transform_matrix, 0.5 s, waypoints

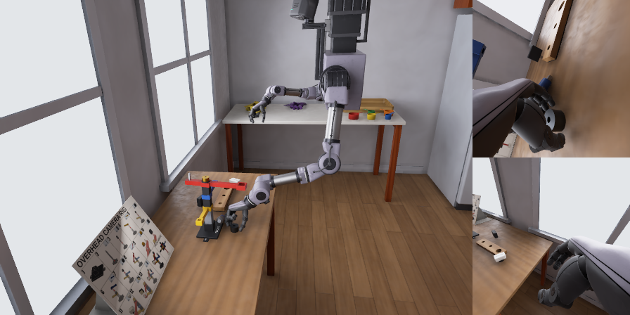R 460 -352 299, -8 46 -88, 99 17 0, 48, tips 15 16 124, 23 78 126, 5 79 125, -11 40 66, -27 38 59. L 469 438 21, 21 36 -91, -86 50 0, 54, tips 15 -13 124, 24 -82 125, 5 -82 125, -11 -40 66, -27 -38 60. Base. Camera 178 1701 897, 19 -90 -38, -98 -19 -5
right matrix: -0.149 0.986 -0.081 0.460 0.870 0.169 0.463 -0.352 0.470 -0.001 -0.883 0.299; gripper: 0.048; thumb: 0.015 0.016 0.124; index: 0.023 0.078 0.126; middle: 0.005 0.079 0.125; ring: -0.011 0.040 0.066; little: -0.027 0.038 0.059
left matrix: -0.459 -0.864 0.207 0.469 -0.783 0.503 0.365 0.438 -0.420 0.005 -0.908 0.021; gripper: 0.054; thumb: 0.015 -0.013 0.124; index: 0.024 -0.082 0.125; middle: 0.005 -0.082 0.125; ring: -0.011 -0.040 0.066; little: -0.027 -0.038 0.060
base: 0.000 0.000 0.000

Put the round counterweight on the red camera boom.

right matrix: -0.137 0.988 -0.074 0.459 0.872 0.155 0.464 -0.352 0.470 -0.001 -0.883 0.299; thumb: 0.015 0.015 0.124; index: 0.024 0.078 0.126
left matrix: -0.453 -0.867 0.207 0.470 -0.785 0.498 0.368 0.439 -0.422 0.005 -0.906 0.019; gripper: 0.042; thumb: 0.015 -0.021 0.124; index: 0.023 -0.074 0.125; middle: 0.005 -0.075 0.125; little: -0.027 -0.038 0.059
base: 0.000 0.000 0.001
